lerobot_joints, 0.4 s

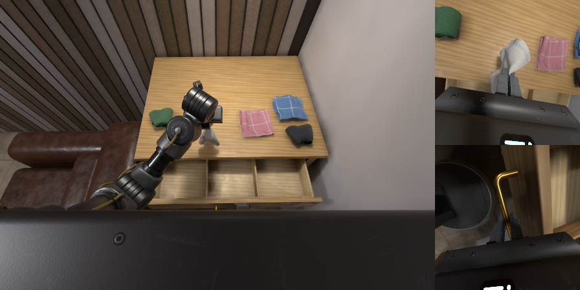R joints -23 6 -43 101 30 -56 -78, 230 -74 740, 30 15 -94, 95 -1 30, 12. L joints 23 0 -40 105 6 -102 34, 526 34 996, 41 -5 -91, -3 -100 4, 2. Torso joints 900. Base. Head 0 62. Camera 115 -1 1577, 47 0 -88, 0 -100 0
{"right_j1.pos": -23.5, "right_j2.pos": 6.3, "right_j3.pos": -42.8, "right_j4.pos": 100.8, "right_j5.pos": 29.5, "right_j6.pos": -56.3, "right_j7.pos": -78.4, "right_grip.pos": 11, "left_j1.pos": 23.1, "left_j2.pos": -0.4, "left_j3.pos": -40.5, "left_j4.pos": 104.6, "left_j5.pos": 6.4, "left_j6.pos": -102.3, "left_j7.pos": 33.8, "left_grip.pos": 2, "t1.pos": 900.4, "forward.pos": 0.0, "left.pos": 0.0, "turn_left.pos": 0.0, "pan.pos": 0.0, "tilt.pos": 62.0}

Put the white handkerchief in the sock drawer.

{"right_j1.pos": -24.9, "right_j2.pos": 6.1, "right_j3.pos": -42.1, "right_j4.pos": 101.3, "right_j5.pos": 28.2, "right_j6.pos": -56.9, "right_j7.pos": -76.7, "right_grip.pos": 0, "left_j1.pos": 23.1, "left_j2.pos": -0.3, "left_j3.pos": -40.5, "left_j4.pos": 104.7, "left_j5.pos": 6.4, "left_j6.pos": -102.4, "left_j7.pos": 33.8, "left_grip.pos": 0, "t1.pos": 900.3, "forward.pos": -0.2, "left.pos": 0.0, "turn_left.pos": 0.0, "pan.pos": 0.0, "tilt.pos": 61.9}
